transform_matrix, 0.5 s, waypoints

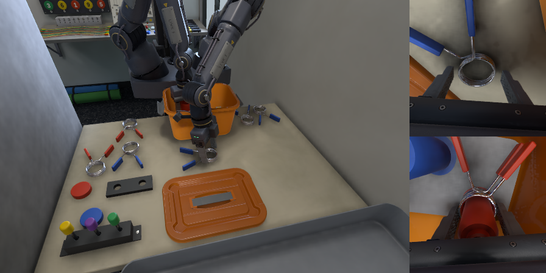R 287 -35 55, 2 0 -100, 10 -99 1, 59. L 509 -13 26, 14 15 -98, -74 67 0, 74. Base. Camera 1025 -209 557, -72 25 -64, 32 95 1
right matrix: 0.994 0.104 0.021 0.287 0.104 -0.995 -0.005 -0.035 0.020 0.007 -1.000 0.055; gripper: 0.059
left matrix: -0.660 -0.738 0.141 0.509 -0.722 0.674 0.153 -0.013 -0.208 -0.001 -0.978 0.026; gripper: 0.074
base: 0.000 0.000 0.000

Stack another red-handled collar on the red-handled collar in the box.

right matrix: 0.994 0.104 0.028 0.287 0.104 -0.995 -0.003 -0.035 0.028 0.006 -1.000 0.055; gripper: 0.074
left gripper: 0.052
